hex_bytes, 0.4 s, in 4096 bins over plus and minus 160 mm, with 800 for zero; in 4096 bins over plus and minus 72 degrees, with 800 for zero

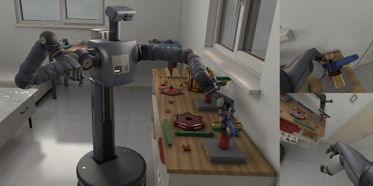R -288 362 1073, 0 100 0, 95 0 -31, 29, tips 15 17 124, 15 77 125, 7 44 74, -10 40 66, -21 39 60. L 427 508 1060, 3 88 -47, -100 1 -5, 5, tips 15 -34 124, 15 -61 125, 7 -45 62, -10 -43 56, -22 -42 51. Base. Camera 694, 1 35 94, 100 -3 0

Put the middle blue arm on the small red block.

800800800800800800B348008008008008008008008008008008008008008008007EA80481D800800800FFF7EB8A98337E6766835800800800800800800800800800800800800
